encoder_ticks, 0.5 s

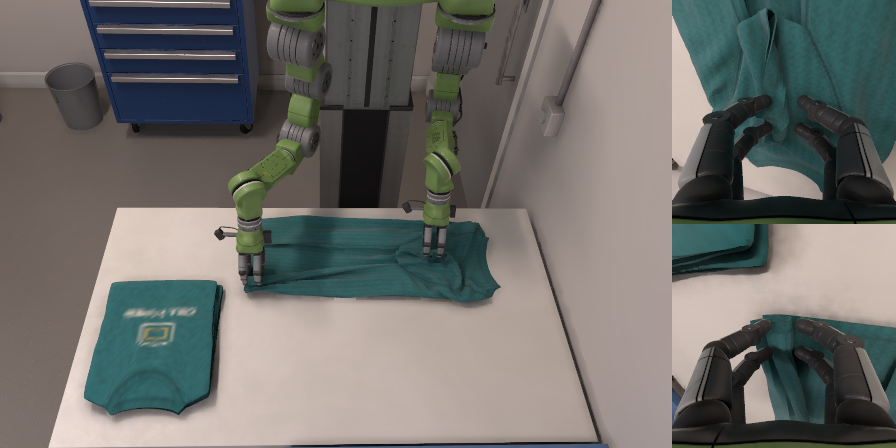R joints 24 -25 35 100 150 114 -57, 426 -313 32, 31 1 -95, -95 5 -31, 26, tips 18 -21 147, 18 21 147, -18 21 147, -18 -21 147. L joints -9 -48 38 116 142 108 147, 340 169 40, 31 1 -95, -94 14 -30, 27, tips 19 22 147, 18 -22 147, -18 -21 147, -18 21 147. Torso joints 726. Base. Camera 1396 -152 1336, -66 3 -75, 2 100 3
2317,1760,2443,3191,3754,3344,1399,26,18,-21,147,18,21,147,-18,21,147,-18,-21,147,1942,1503,2481,3372,3667,3276,3716,27,19,22,147,18,-22,147,-18,-21,147,-18,21,147,726,0,0,2048

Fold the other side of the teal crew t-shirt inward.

2317,1755,2455,3187,3730,3375,1382,44,18,-30,147,18,29,147,-18,29,147,-18,-30,147,1941,1495,2488,3372,3656,3300,3711,44,19,30,147,18,-30,147,-18,-30,147,-18,30,147,726,0,0,2048
